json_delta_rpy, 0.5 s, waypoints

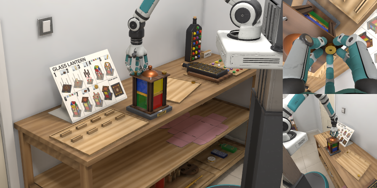R 547 -217 225, 0 0 -100, 54 -84 0, 32, tips 0 -24 147, 23 -7 147, 14 20 147, -14 20 147, -23 -8 147. Base. Camera 449 1872 988, 3 -92 -39, -100 -4 1

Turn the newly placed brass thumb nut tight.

{"arm": {"position": {"x": 0.3, "y": -0.2, "z": -0.2}, "rotation": {"roll": 0.1, "pitch": 0.0, "yaw": 60.7}, "index": {"index_x": 0.7, "index_y": -0.3, "index_z": -0.8}, "middle": {"middle_x": 0.2, "middle_y": -0.5, "middle_z": -0.4}, "ring": {"ring_x": 0.0, "ring_y": 0.2, "ring_z": 0.1}, "little": {"little_x": -0.6, "little_y": 0.4, "little_z": -0.4}}, "base": {"forward": 0.0, "left": -0.1, "turn_left": 0.0}}
